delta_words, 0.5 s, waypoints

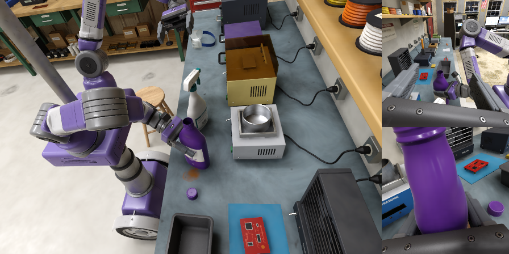R -82 635 454, 79 38 -49, -52 0 -85, 64. L -111 345 712, -5 12 -99, -98 20 7, 94. Camera 1635, -12 75 65, 99 16 0

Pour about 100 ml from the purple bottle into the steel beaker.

R away 1 tipaway 0 close 10 L right 0
